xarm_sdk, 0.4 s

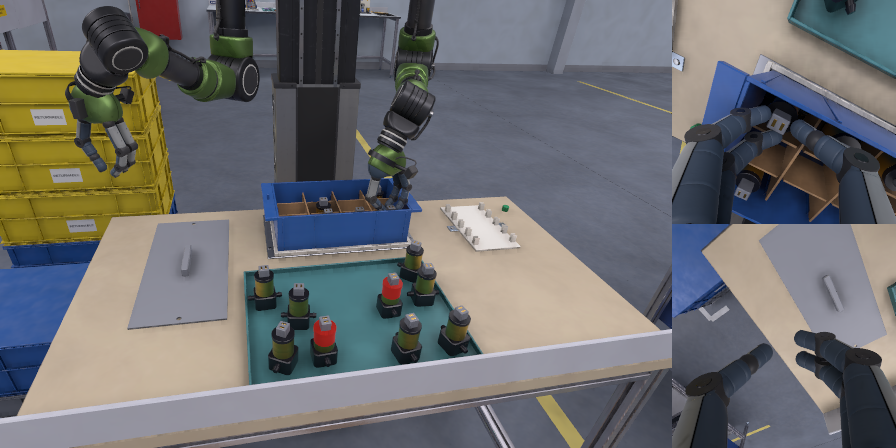R 343 -460 222, 0 0 -100, 45 89 0, 21, tips 0 -20 146, 12 18 146, -12 18 146. L 329 106 94, -1 15 -99, 36 -92 -14, 13, tips 0 15 144, 12 -21 147, -12 -8 145. Base. Camera 1145 -202 561, -83 19 -52, 19 98 5
right.set_servo_cartesian([342.8, -460.2, 221.8, 180.0, -0.3, 153.5])
right.set_gripper_position(143)
right.move_thumb(0.0, -19.9, 145.6)
right.move_index(11.5, 18.5, 146.3)
right.move_middle(-11.5, 18.5, 146.3)
left.set_servo_cartesian([329.1, 106.4, 94.3, -171.9, -2.3, 21.0])
left.set_gripper_position(86)
left.move_thumb(0.0, 15.2, 143.9)
left.move_index(11.5, -21.0, 147.2)
left.move_middle(-11.5, -8.5, 144.7)
base.move(0.0, 0.0, 0.0)

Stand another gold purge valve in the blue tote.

right.set_servo_cartesian([342.9, -460.3, 221.9, 180.0, -0.3, 153.5])
right.set_gripper_position(146)
right.move_thumb(0.0, -20.5, 144.9)
right.move_index(11.5, 18.4, 146.8)
right.move_middle(-11.5, 18.4, 146.8)
left.set_servo_cartesian([329.3, 106.3, 94.4, -171.9, -2.3, 21.0])
left.set_gripper_position(108)
left.move_thumb(0.0, 16.7, 144.9)
left.move_index(11.5, -17.3, 146.7)
left.move_middle(-11.5, -15.3, 145.6)
base.move(0.0, -0.2, 0.0)
